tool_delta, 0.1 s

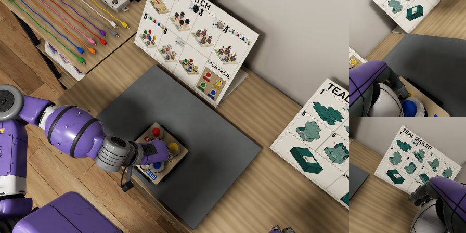R 180 719 17, 0 100 0, 77 0 63, 96, tips 15 -12 123, 21 106 124, 4 106 125, -13 107 122. L -55 918 261, -1 100 0, -91 -1 -42, 32, tips 15 -14 124, 15 -79 125, 6 -44 74, -10 -40 66. Base. Camera 987, 0 91 42, 100 0 0

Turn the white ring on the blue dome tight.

R500500500 L499500500500499447501t500500500i500500500m500500499r500500500 B500500500
